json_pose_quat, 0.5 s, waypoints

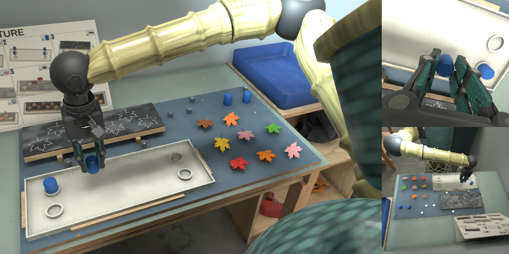R 619 176 103, 0 0 -100, 6 100 0, 27. Camera 26 230 649, 69 -37 -62, -44 -89 4
{"arm": {"position": [0.619, 0.176, 0.103], "rotation": [0.002, 0.031, 1.000, 0.000], "gripper": 0.027}}

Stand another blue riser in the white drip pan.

{"arm": {"position": [0.570, 0.277, 0.090], "rotation": [0.001, 0.031, 0.999, 0.007], "gripper": 0.020}}
